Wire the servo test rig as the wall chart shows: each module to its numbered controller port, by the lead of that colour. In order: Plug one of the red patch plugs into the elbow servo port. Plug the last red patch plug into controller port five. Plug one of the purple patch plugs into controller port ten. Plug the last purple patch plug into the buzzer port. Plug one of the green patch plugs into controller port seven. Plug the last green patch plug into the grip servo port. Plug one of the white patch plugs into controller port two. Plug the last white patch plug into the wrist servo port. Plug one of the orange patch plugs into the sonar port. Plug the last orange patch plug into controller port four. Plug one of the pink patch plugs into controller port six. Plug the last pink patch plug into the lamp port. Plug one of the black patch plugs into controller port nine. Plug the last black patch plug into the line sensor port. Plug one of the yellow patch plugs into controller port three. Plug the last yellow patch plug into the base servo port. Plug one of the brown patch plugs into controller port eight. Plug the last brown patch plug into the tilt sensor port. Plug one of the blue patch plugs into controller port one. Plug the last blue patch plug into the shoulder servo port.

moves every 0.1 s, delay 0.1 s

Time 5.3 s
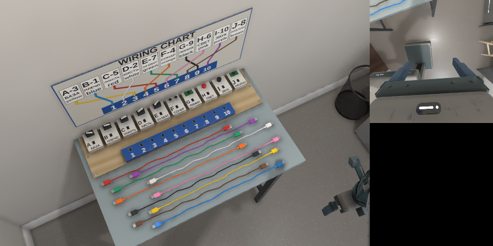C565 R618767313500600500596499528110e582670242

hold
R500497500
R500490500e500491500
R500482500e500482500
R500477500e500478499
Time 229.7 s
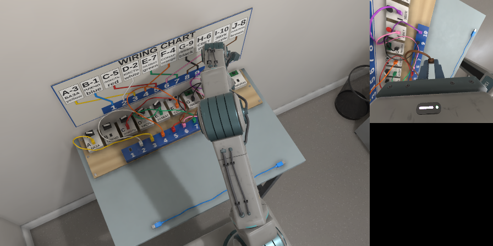C565 R535786418517598492571482432014e522687347

R531499553513506492500
R530500552513506492500
R529504552513507492500
R528511550512507492500
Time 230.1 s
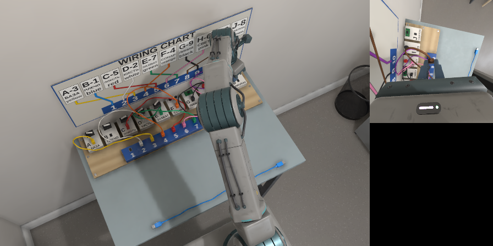C565 R549786441528596507562487423014e523698357

R522525543512506492500
R516538535513506491500
R508548523513506491500
R501553513513506492500
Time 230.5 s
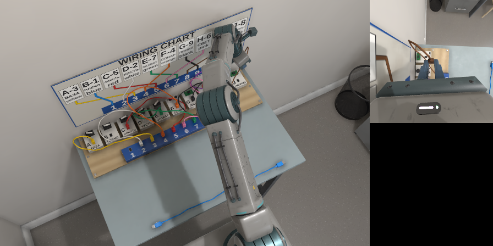C565 R558797458541589520552494415014e520716365

R499550506511506493500
R499544503509505494500
R499534502
R499524500502501499500
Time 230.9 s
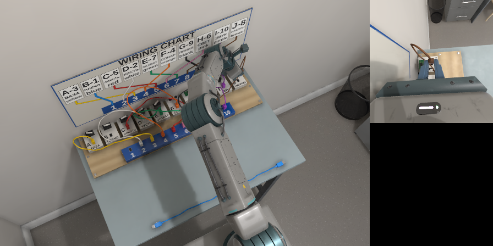C565 R558817461551581528545502411014e513731367

R500512499
R500505499
hold
hold
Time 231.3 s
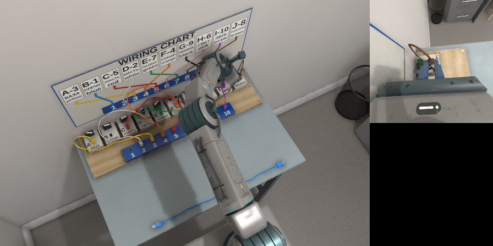C565 R557822460552581529545503411014e512733367

hold
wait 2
R503501500500499500500
R506503501500499501500
R505504500
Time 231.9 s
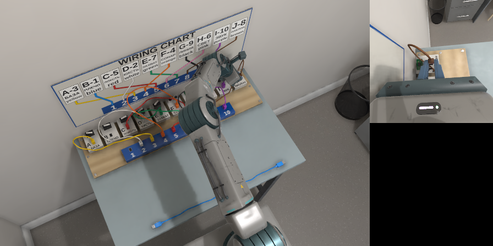C565 R559823461551581529546503411014e513733368

R502505500
R499506500
R499506500
R500504500
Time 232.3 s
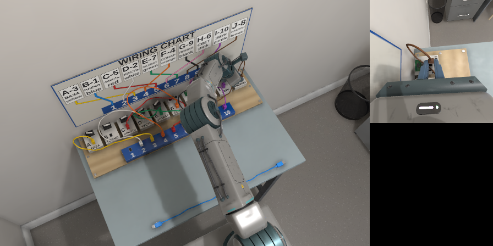C565 R559825461551581529546503411014e514735368

hold
hold
hold
R499500501499500500500
R497500502
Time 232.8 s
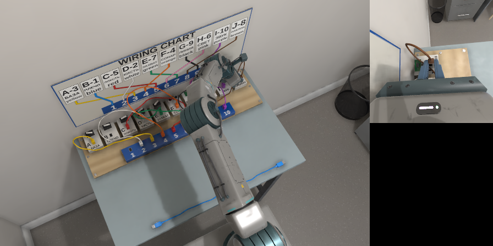C565 R559825461551581529546503411014e514735368

R495500502
R495500501
R495500501502500500500
R496500500502500501500
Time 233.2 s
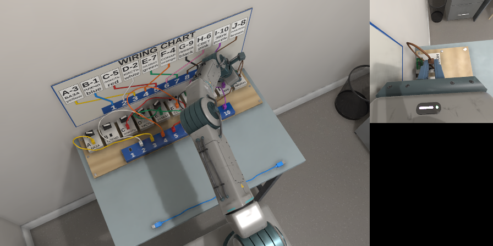C565 R557826461551581529546503411014e513736368

R499499500500500500500
R503499500498500499500
R503501500
R502502500
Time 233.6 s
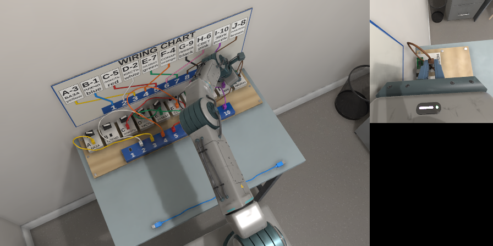C565 R557826461551581528546502411014e513736368

R500503500
R500503500
R500503500
hold
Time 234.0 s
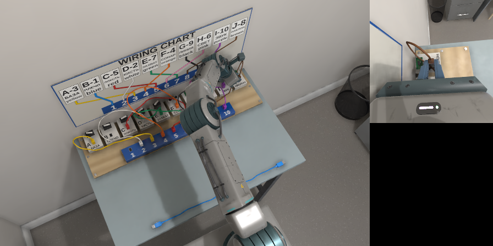C565 R557826461551581528546502411014e514737369

hold
R500506500
R500510501
R500513501
R500514501
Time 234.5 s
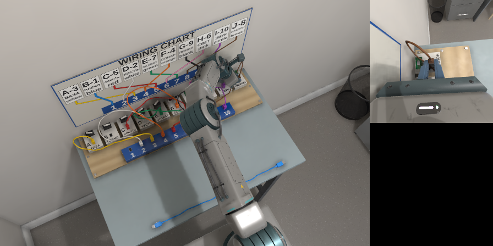C565 R557828461551581528546502411014e513738369

hold
hold
R500509500
hold
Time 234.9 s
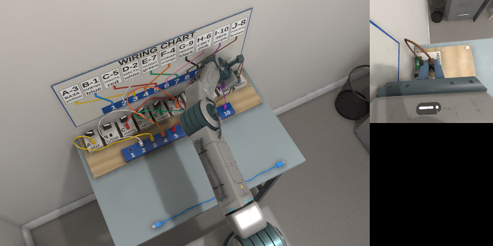C565 R557829461552581529546502411014e513740369

R500508500
R501503500
R501499500
R501498500
hold
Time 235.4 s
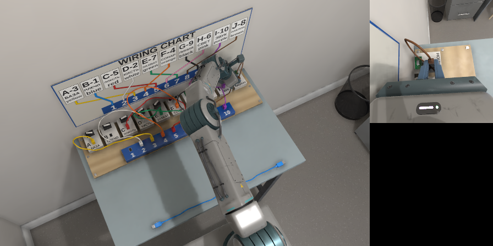C565 R557829461551581528546502411014e514738369

R500498500
hold
R500500500500500500500
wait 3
R500500500500500500510
R500500500500500500508
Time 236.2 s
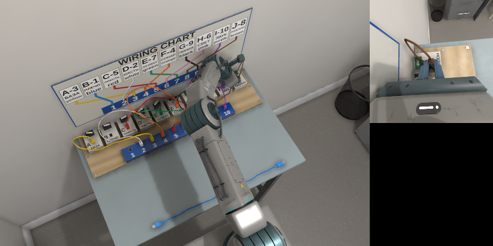C565 R557829461551582528546502411015e514738369

R500499499
R497494497
R493487495
R488478491
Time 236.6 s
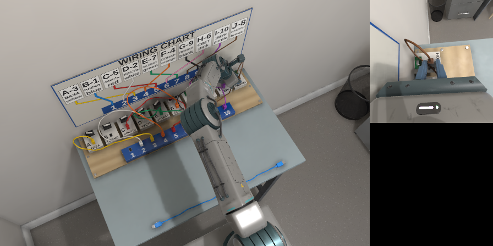C565 R557827461551582528546502411022e513736368

R484470486
R484459484498501503500
R486449484496501508500
R488445482494500512500
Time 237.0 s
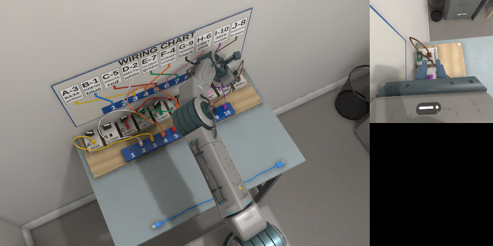C565 R550813455548584527545502411022e509719362

R487448477493500513500
R481462464492500514500
R475479451492500514500
R472491443492500514500
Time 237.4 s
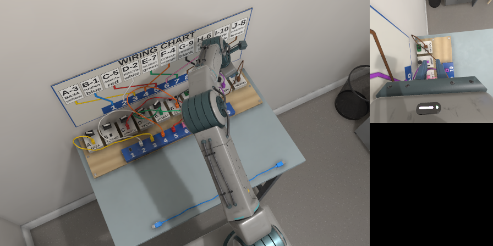C565 R543794442531593518545502411022e515697352

R470498440492500514500
R470501440492501515500
R471501440492501515500
R471500440492500514500
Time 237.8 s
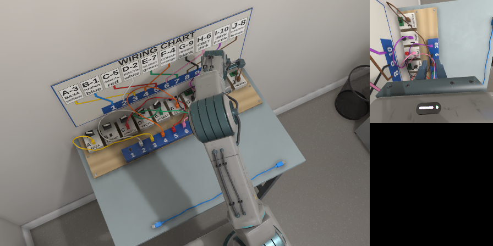C565 R530793417511599508544503410022e520681340

R470500439492500514500
R470500440491500515500
R471500440491500515500
R471500440492500514500
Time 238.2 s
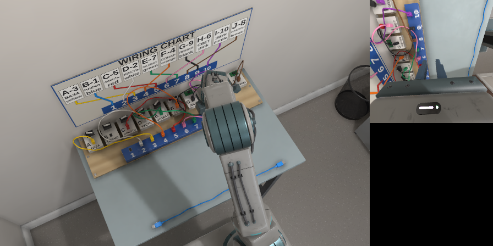C565 R518792392490599497544502410022e527671329

R470500440492500514500
R470501440492500514500
R471504441492500515500
R472509442492501515500
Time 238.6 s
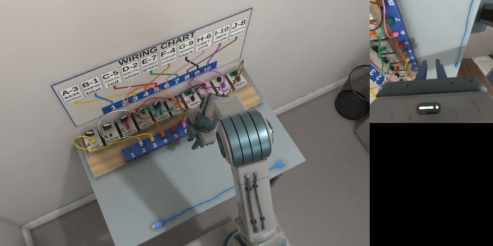C565 R505793366470595487544501410022e533666322

R472514443492501514500
R472519445492500514500
R473524447492500515500
R473527453492500515500e492525539
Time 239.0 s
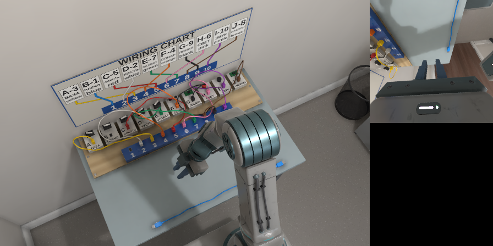C565 R493800342452584477544501410022e534669328

R471529459493500514500e485535546
R470533462493500514500e481547553
R473537463492500514500e478560557
R484538465493501513500e479568553
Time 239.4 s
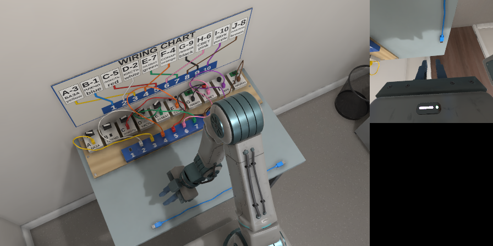C565 R481813324436570468544500410022e526688349

R495536468495501512500
R501531478497501507500
R502523490498500503500
R501513497
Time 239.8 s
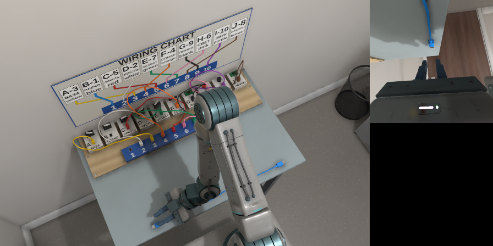C565 R478827313427558464544500410022e521711364

hold
R500501501
hold
hold
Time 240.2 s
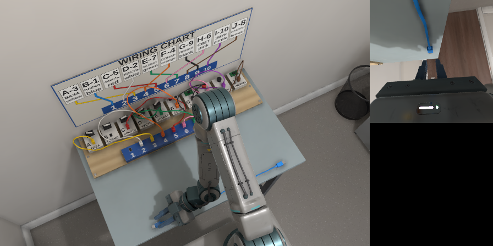C565 R478829313427558464544500410022e521713364

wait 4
R500510500
R500519500
R499520500500499500500
R500515500
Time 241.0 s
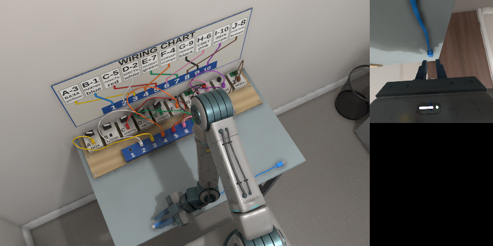C565 R478835313427558464544499410022e519720366

R500508499
hold
R500500500
hold
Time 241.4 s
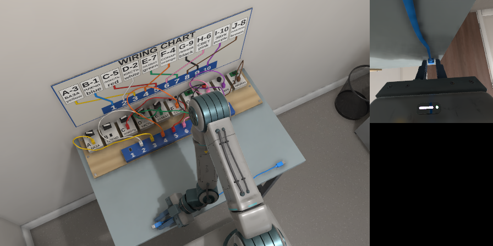C565 R478838312427558463545500411022e519722367

R500500500500500500478
hold
hold
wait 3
R500489500
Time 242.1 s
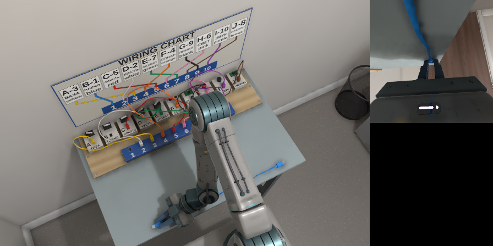C565 R478838312427558463545500411014e519722367

R500477501501499499500
R500467502502495494500
R500462504502491487500
R497458509503488483500
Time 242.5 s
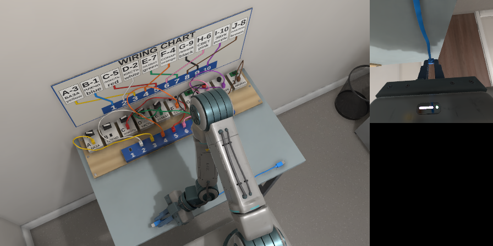C565 R478827313432563461549498413014e519701357

R495457514505487482500e500426434
R493456520507487482500e490438424
R490455524507487482500e489453426
R487457529508487482500e492468439
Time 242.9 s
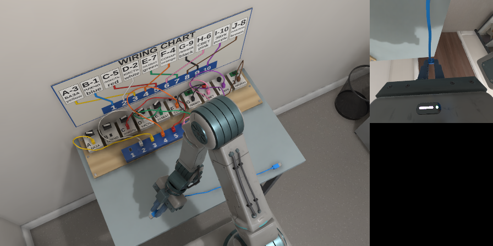C565 R476808320459580457563490423014e517674327

R486460534510488483500e492481454
R483466540511490484500
R480473544512492484500
R477482548514494484500
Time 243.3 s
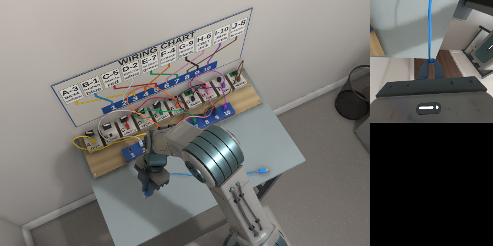C565 R469792335487593465571485431014e512669313

R475489551515496485500
R474494552515499486500
R473497553516502487500
R473501554519508487500
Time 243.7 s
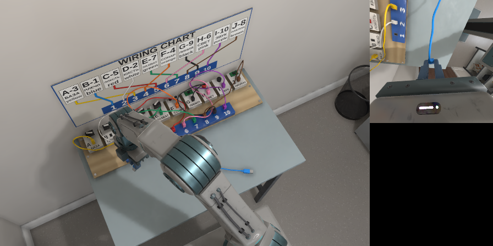C565 R459786357508599486570484431014e499677312

R474507553522515488500
R479521545521515487500
R486536535518512486500
R493548522516508484500
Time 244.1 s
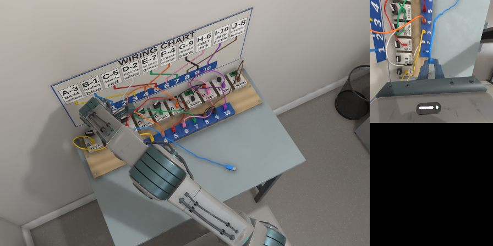C565 R449791377526596511553495416014e480695312

R500554510514505483500
R504552503511503484500
R505547502509502487500
R504536501505501492500
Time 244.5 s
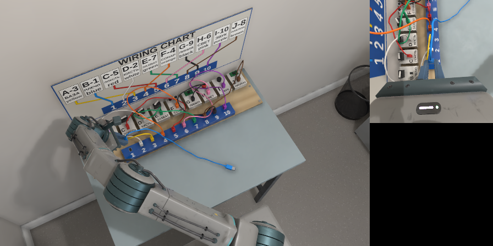C565 R448812381548584525546500411014e466718309

R502526500502500496500
R501514500
R501506500
hold
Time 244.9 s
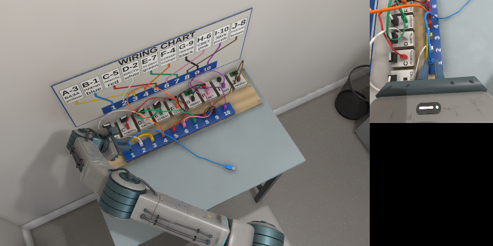C565 R448822381553580528546500411014e464725310

hold
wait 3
R501503500499501501500
R500505500499501502500
R500506500
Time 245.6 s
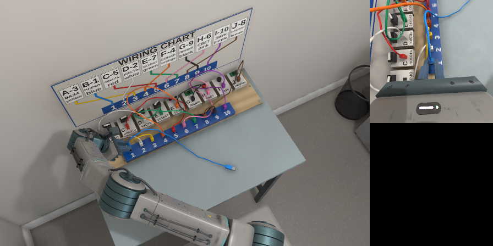C565 R449823381552581526545500411014e464725310

R500506500
R500506500
R500506500
R500506500
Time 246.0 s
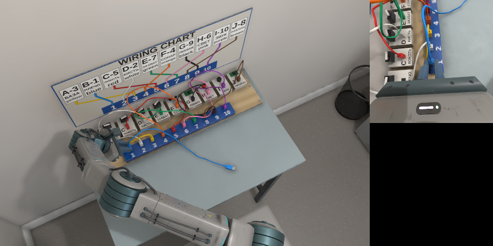C565 R449825381552581526545500411014e464726311

R500507500
R500508500
R501511500
R501511500
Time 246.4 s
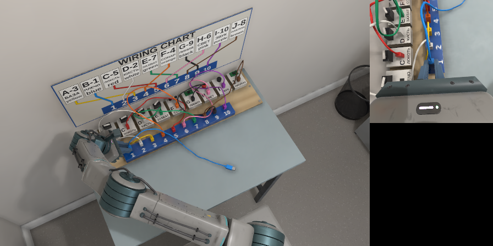C565 R449828381552581526545500411014e463728311

R501513500
R501511500
hold
hold
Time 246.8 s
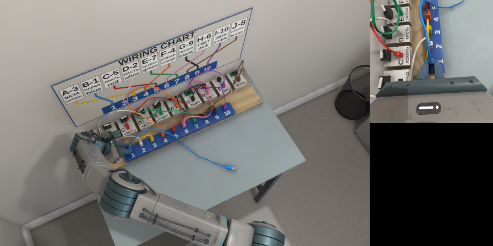C565 R449829381553581527545500411014e463730311

R501504500
R501499500
R501498500499501501500
hold
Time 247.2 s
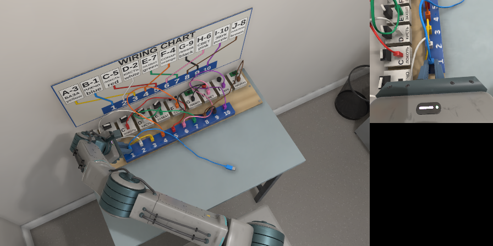C565 R449829381552582526545500411014e463729311

hold
R500498500500500500510
R500498500500500500508
R500498499
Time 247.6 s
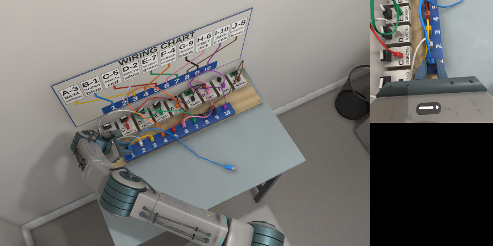C565 R449828381551582526544500410022e463728311

R496494497
R492487495
R486477491
R483468488499499499500
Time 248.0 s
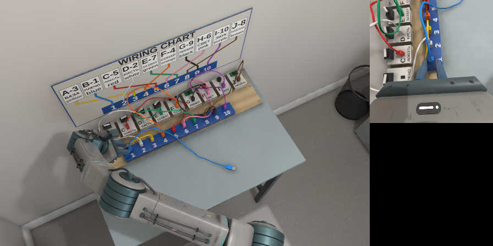C565 R445823379552582526544500410022e463725310

R483455488492492499500
R488446489484485499500
R505444492479481498500
R524450495476479498500
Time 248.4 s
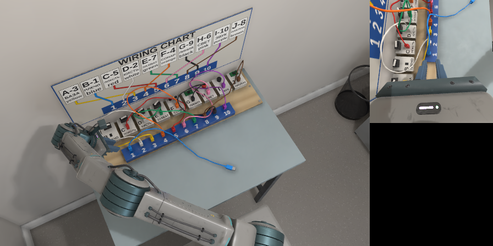C565 R441801374549585519561483422022e469710310

R543467496475478498500
R557483495475478498500
R563494494475478498500
R565498494475478498500
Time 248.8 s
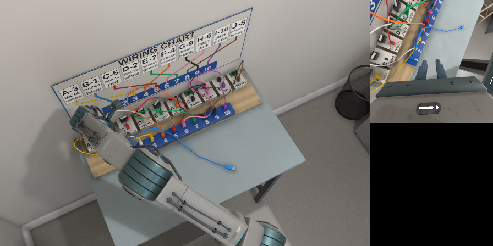C565 R463792372547588503580458457022e484692315

R566499495476477497500
R565499495476477498500
R565499495475478498500
R566499495475478497500
